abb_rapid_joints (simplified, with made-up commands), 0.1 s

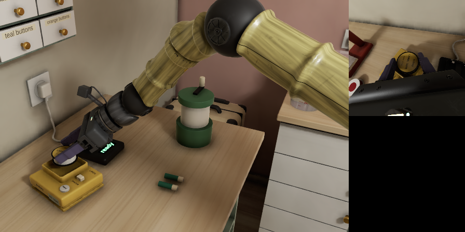R joints 62 65 0 74 93 37 54, 515 -578 95, 78 -21 -59, -26 -97 0, 58. Torso joints 649. Camera 516 154 577, -31 -82 -49, -94 35 2
MoveAbsJ [62.0,65.3,-0.4,73.7,93.0,36.9,54.1], v10, fine, tool0;
g_MoveTo 58.3;
Set_torso [649.1];

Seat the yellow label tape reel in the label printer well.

MoveAbsJ [62.0,65.4,-0.1,74.1,93.6,36.7,53.3], v20, fine, tool0;
g_MoveTo 54.0;
